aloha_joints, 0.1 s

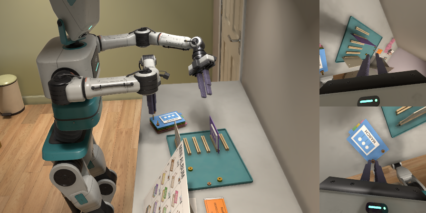R joints 90 -1 -97 91 -91 83 -59, 372 81 907, 0 0 -100, -49 -87 -1, 14. L joints 89 19 -89 54 -46 61 63, 619 -33 1039, 4 -78 -62, 63 -46 63, 22. Torso joints 381. Base. Camera 387 -1418 1761, 1 87 -49, 100 -5 -6
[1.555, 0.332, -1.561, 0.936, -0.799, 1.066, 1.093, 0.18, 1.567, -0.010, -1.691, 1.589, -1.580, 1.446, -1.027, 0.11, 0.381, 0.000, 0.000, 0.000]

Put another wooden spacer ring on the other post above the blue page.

[1.562, 0.301, -1.597, 0.908, -0.790, 1.052, 1.250, 0.18, 1.567, -0.010, -1.691, 1.589, -1.579, 1.447, -1.028, 0.00, 0.381, 0.000, 0.000, 0.000]
